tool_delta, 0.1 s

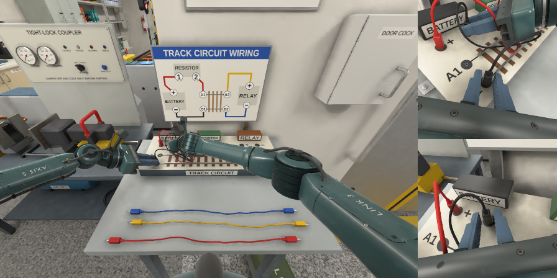R -141 435 554, -42 55 73, 87 0 50, 22. L -212 434 441, 68 55 48, 57 1 -82, 20. Base. Head 0 37. Camera 1319, 0 60 80, 100 0 0

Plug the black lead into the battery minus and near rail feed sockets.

R499500500500500500504 L499501500500500500506 B500500500
